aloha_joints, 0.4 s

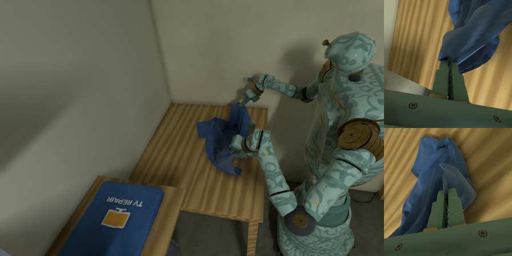R joints 13 36 -3 124 63 -103 91, 488 -321 174, 63 5 -77, -45 -79 -42, 4. L joints 49 47 -41 129 82 -96 -6, 477 155 259, 54 -37 -76, -82 0 -57, 4. Torso joints 367. Base. Camera 372 890 1042, 27 -71 -64, -96 -26 -12
[0.860, 0.818, -0.719, 2.250, 1.431, -1.682, -0.103, 0.03, 0.231, 0.621, -0.049, 2.164, 1.097, -1.793, 1.589, 0.04, 0.367, 0.000, 0.000, 0.000]

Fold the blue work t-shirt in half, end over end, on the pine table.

[0.809, 0.866, -0.611, 2.195, 1.392, -1.560, -0.295, 0.05, 0.306, 0.585, -0.005, 2.140, 1.114, -1.775, 1.683, 0.05, 0.367, 0.000, 0.000, 0.000]
